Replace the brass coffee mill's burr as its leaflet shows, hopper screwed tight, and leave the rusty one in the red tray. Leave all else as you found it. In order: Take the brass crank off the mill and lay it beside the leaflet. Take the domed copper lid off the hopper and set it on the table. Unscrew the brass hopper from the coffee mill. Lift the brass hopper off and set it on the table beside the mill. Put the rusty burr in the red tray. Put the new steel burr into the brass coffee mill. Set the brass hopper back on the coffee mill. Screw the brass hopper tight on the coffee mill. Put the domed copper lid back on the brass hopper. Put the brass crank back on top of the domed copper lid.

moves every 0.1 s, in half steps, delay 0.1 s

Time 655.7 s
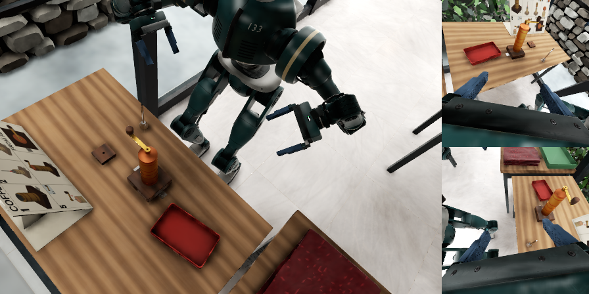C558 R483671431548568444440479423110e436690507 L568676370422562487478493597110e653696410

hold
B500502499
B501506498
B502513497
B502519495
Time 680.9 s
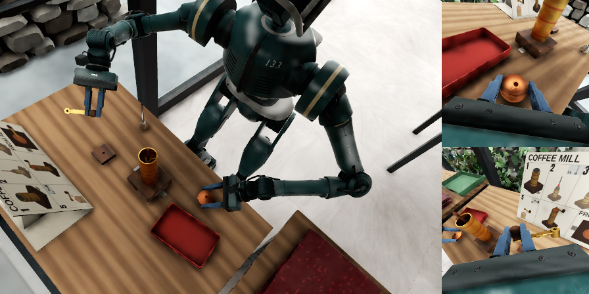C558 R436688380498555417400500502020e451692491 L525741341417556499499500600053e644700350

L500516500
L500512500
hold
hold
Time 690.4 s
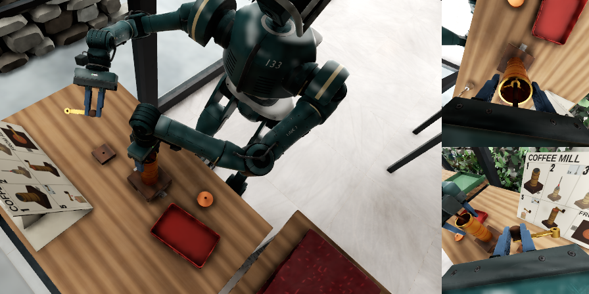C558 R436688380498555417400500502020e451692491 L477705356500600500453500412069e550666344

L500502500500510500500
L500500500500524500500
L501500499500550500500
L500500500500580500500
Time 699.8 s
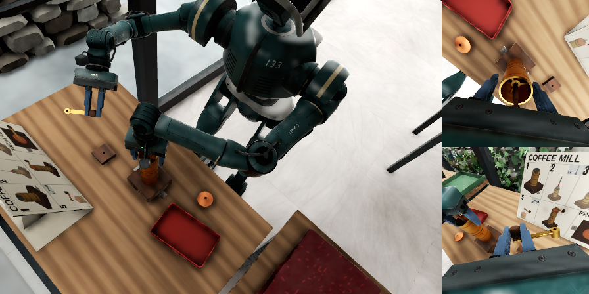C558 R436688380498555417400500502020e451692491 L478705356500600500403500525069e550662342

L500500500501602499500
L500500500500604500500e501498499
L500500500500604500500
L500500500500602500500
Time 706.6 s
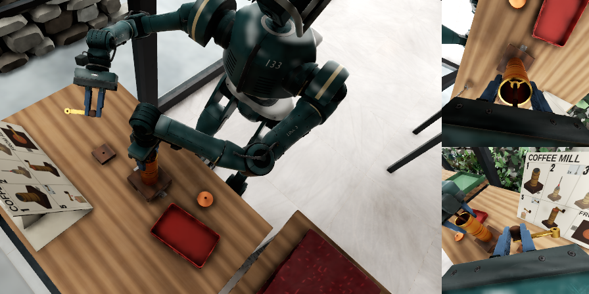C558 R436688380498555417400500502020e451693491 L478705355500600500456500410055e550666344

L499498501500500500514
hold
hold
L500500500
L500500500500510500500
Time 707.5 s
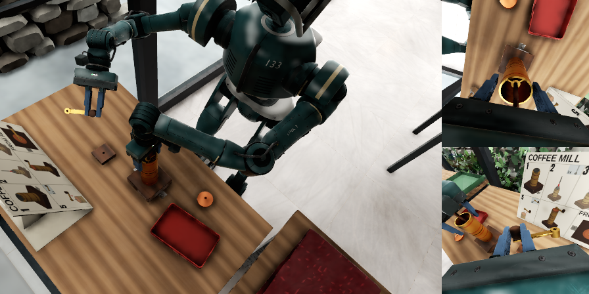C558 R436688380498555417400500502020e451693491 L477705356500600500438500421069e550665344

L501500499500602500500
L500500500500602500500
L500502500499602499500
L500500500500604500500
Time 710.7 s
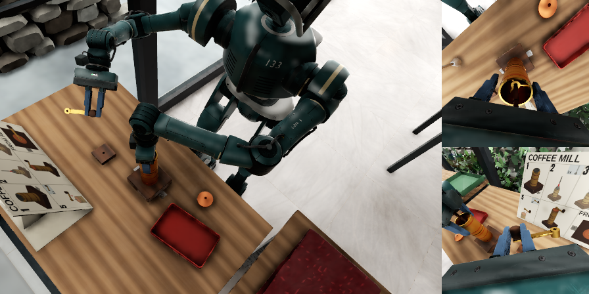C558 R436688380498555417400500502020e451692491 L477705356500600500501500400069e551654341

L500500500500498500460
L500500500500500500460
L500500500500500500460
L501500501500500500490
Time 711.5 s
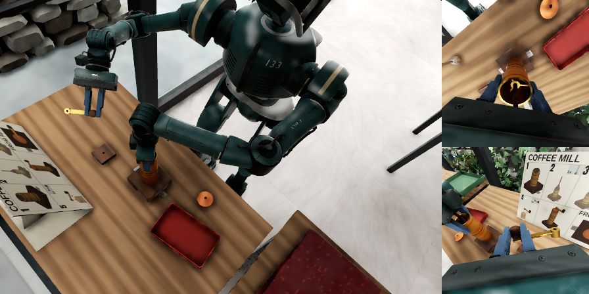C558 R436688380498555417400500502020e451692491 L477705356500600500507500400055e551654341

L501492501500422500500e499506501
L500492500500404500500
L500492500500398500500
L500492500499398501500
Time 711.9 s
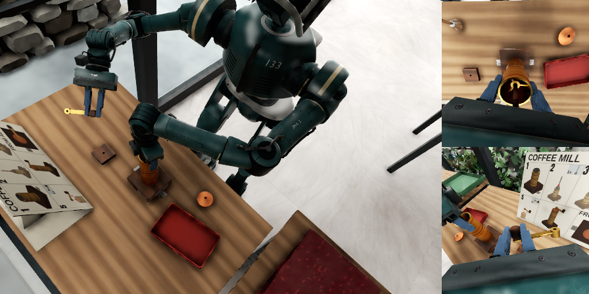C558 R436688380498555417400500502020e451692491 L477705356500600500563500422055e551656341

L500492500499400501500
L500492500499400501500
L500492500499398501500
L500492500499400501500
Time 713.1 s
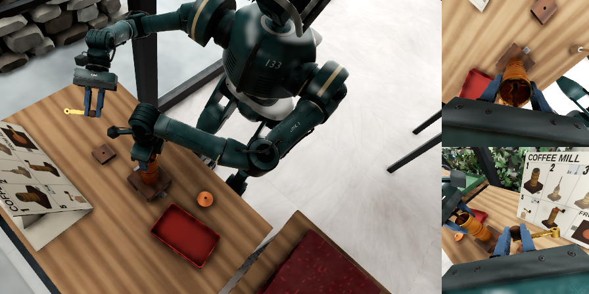C558 R436688380498555417400500502020e451692491 L477705356500600501513499599055e550659342

L501494501497400500500
L501494501497400500500
L501494501497398500500
L501494501497416500500
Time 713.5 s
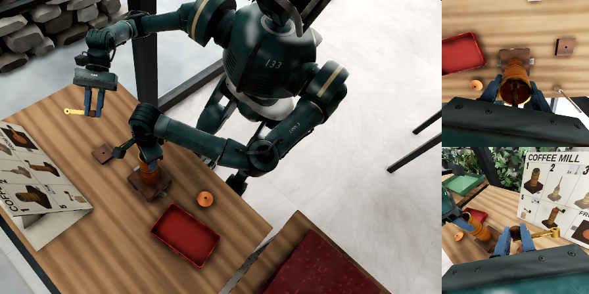C558 R436688380498555417400500502020e451692491 L477705356500600501440499580055e550660342

L501494501499444499500
L500500500500470500500
L500502500500488500500
hold
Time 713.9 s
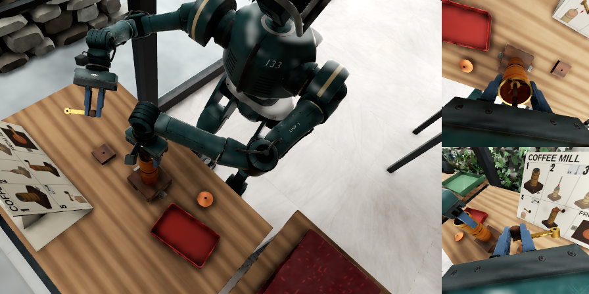C558 R436688380498555417400500502020e451692491 L477704356500600500415500552055e550660342

hold
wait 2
L501486501
L500470500
L500450500
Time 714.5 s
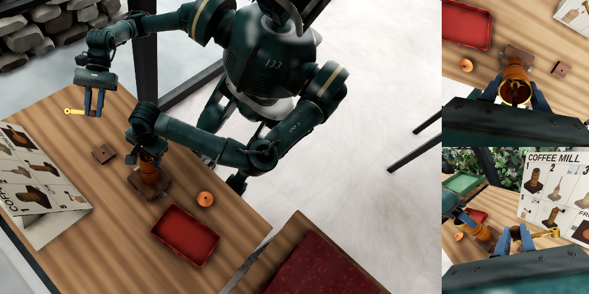C558 R436688380498555417400500502020e451692491 L478703356500600500415500552055e550659342

L501438501
Re500502500 L500430500e499448501
L501430499e500436503
L501430499e500438506
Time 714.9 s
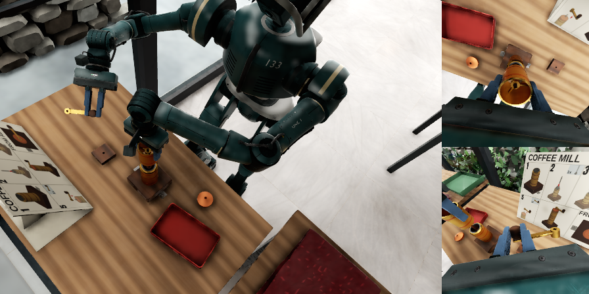C558 R436688380498555417400500502020e451693491 L477690356500600500415500552055e549651342

L500432500e497442511
L501444504500502500500e501452510
L505458511500504500500e501464507
L512480524500506500500e510474499
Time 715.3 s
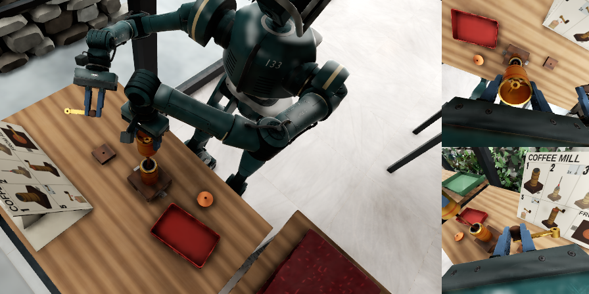C558 R436688380498555417400500502020e451693491 L478676356500600500415500553055e549639344

L520504536500508500500e512484492
L532534546500512500500e519506479
L544558552501518499500e524522472
L551574543501522499500e525538468
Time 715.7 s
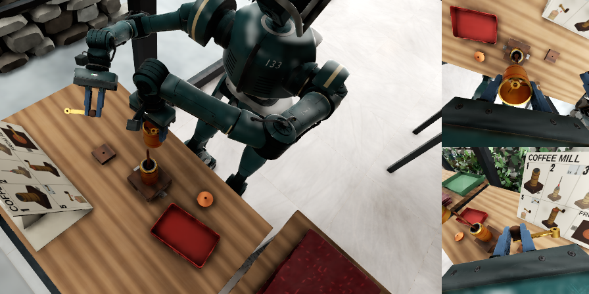C558 R436688380498555417400500502020e451693491 L482677364499600500419500559055e552636342

L553580530501526499500
L555586517501528499500
L555588506501530499500
L553588495501530499500
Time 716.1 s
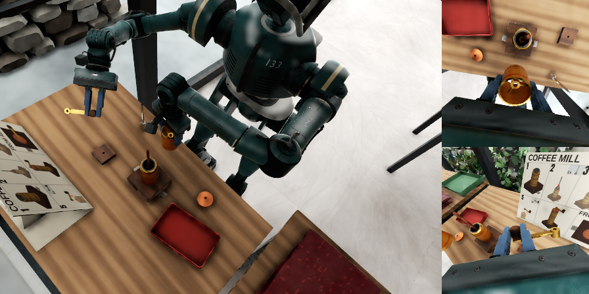C558 R436688380498555417400500502020e451692491 L494695371500600500432500573055e559645335

L551588488500528500500
L549588479500526500500
L546586473501522499500
L538582473501518499500
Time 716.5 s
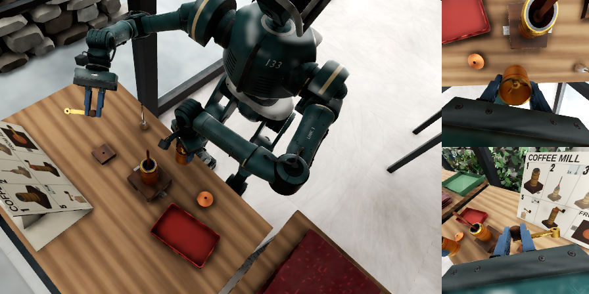C558 R436688380498555417400500502020e451692491 L505715368500600500449500586055e568656329

L529574476500516500500
L518554484500512500500
L507532493500506500500
L501514499
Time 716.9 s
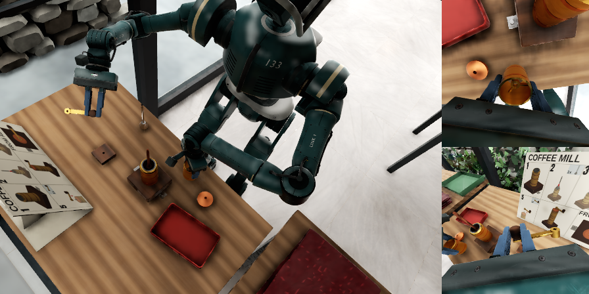C558 R436688380498555417400500502020e451692491 L512731363501600500460500592055e575664326

L501504499
hold
hold
L500506500
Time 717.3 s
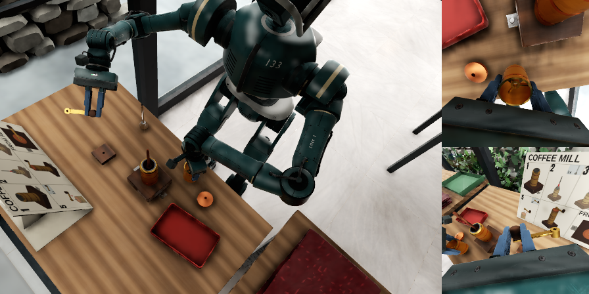C558 R436688380498555417400500502020e451692491 L512733363501600500461500592055e575665326

L500514500
L500520500
L499518499
L499514501
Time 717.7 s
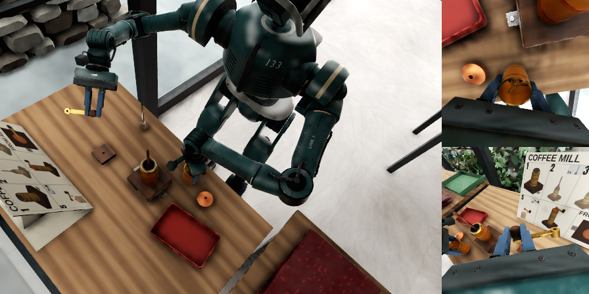C558 R436688380498555417400500502020e451692491 L512737363501600500461500592055e575666327

L500512503
hold
hold
hold
L500506500500500500525
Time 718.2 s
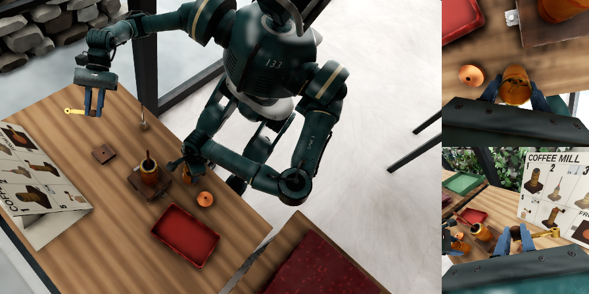C558 R436688380498555417400500502020e451692491 L512738363500600500461500592055e575667327

hold
hold
hold
hold
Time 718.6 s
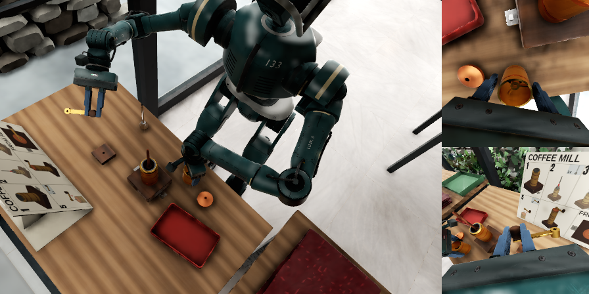C558 R436688380498555417400500502020e451692491 L512739363500600500461500592076e575668327

hold
L500492500
L501480499
L501466499
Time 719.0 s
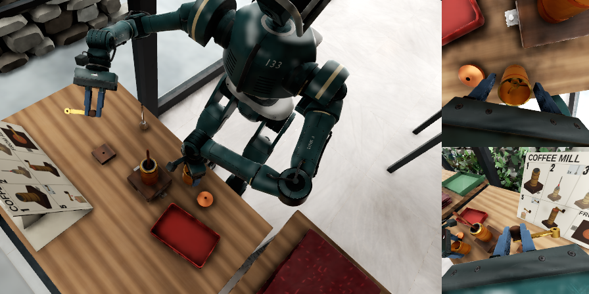C558 R436688380498555417400500502020e451692491 L512738363500600500461500592080e575668327

L500452500
L497450500500502503500
L496460498498504507500
L490462495497506517465
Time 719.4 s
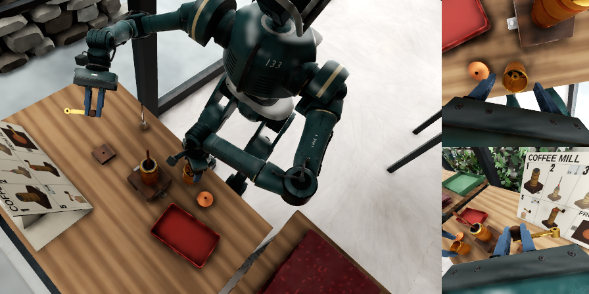C558 R436688380498555417400500502020e451692491 L511728363498600500462500592080e576663326

L480458494493508525500
L473456492492508529500
L472458493493510531500
L473462492495512532500e531486490
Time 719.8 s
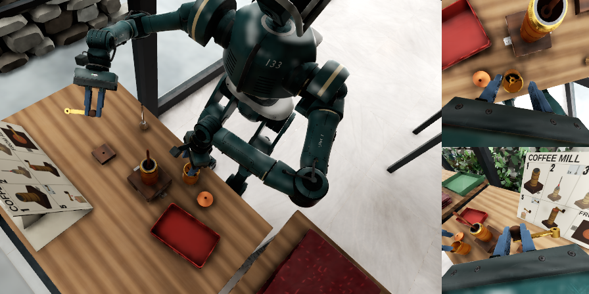C558 R436688380498555417400500502020e451692491 L507718361479598495468498595052e580659324

L473464492493512534500
L475464493493510534500
L476464495493510534500
L478466494492510532500
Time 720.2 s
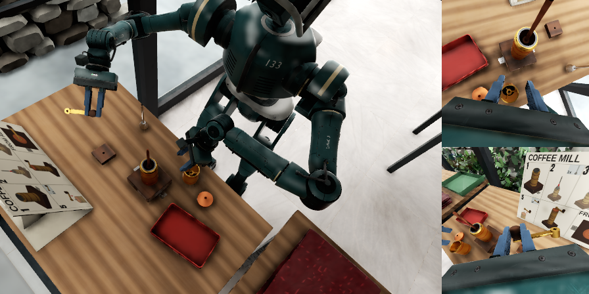C558 R436688380498555417400500502020e451693491 L501710359454589493477496597045e587657322

L475464493493510534500
L473460495493512534500
L472458493493512534500
L469460493493510531500
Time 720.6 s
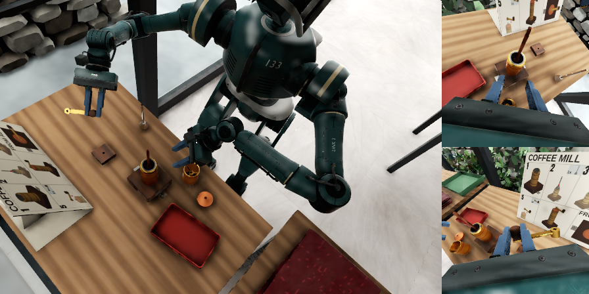C558 R436688380498555417400500502020e451693491 L495701358433574493487497599045e594659321

L465462495493510528500e510504499
L468472495495508524500
L476490495497504517500
L485500498
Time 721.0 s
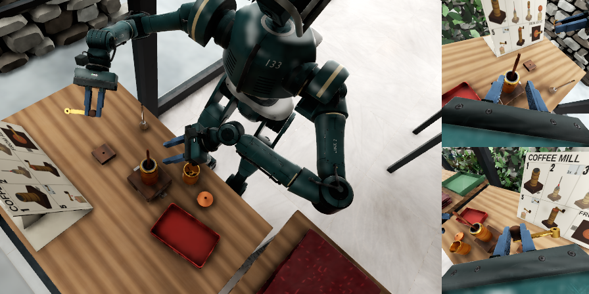C558 R436688380498555417400500502020e451693491 L489694357419559495493500600045e597661320

L494500500500500503500
hold
hold
hold
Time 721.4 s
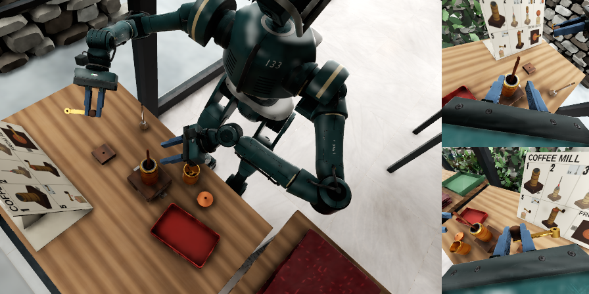C558 R436688380498555417400500502020e451693491 L487695356418557495494500600045e597662321

hold
hold
L499502499
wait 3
L492506500
L483510497
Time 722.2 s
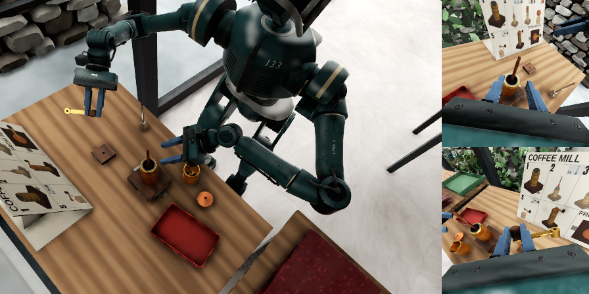C558 R436688380498555417400500502020e451693491 L487695356418557495493500600045e596663321

L472516493
L463520493
L465522495
L469520496
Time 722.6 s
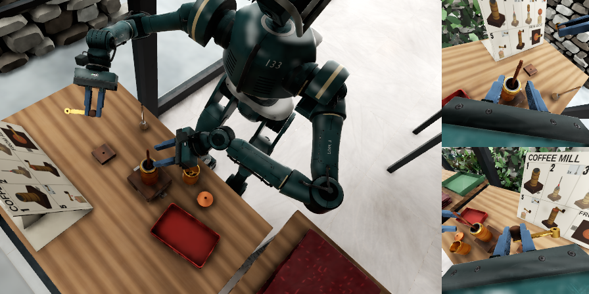C558 R436688380498555417400500502020e451693491 L481698355418557495494500600045e592665322

L476518498
L482512498
L489506500
hold
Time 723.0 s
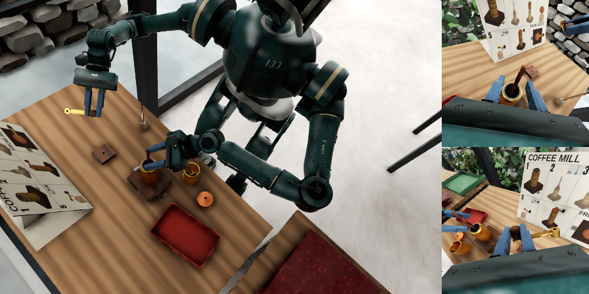C558 R436688380498555417400500502020e451693491 L476702354418557495493500600045e587667323

hold
L501500499500500500460
L501500499500500500460
L501500501500500500460
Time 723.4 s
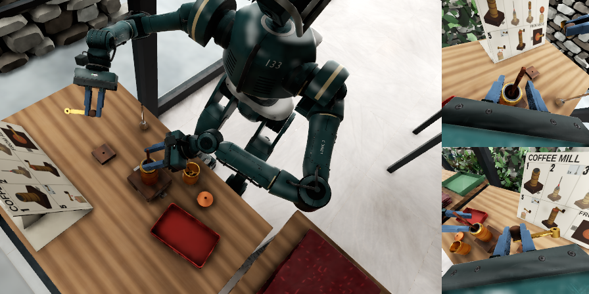C558 R436688380498555417400500502020e451693491 L475703354418557495493500600041e587668323

hold
hold
hold
hold
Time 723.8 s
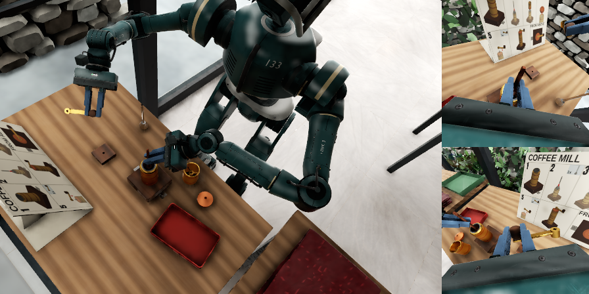C558 R436688380498555417400500502020e451693491 L475703355418557495493500600008e587668323

hold
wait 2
L500486500e500486497
L500474500e497478497
L500460500e499472496
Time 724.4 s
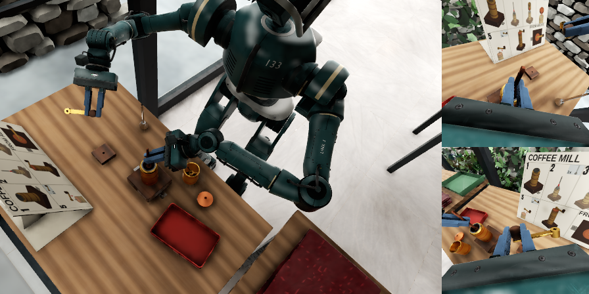C558 R436688380498555417400500502020e451693491 L475701355418557495494500600007e587667323

L500454500e499468496
L500452500
L501456499499500499500
L504466493496502493500
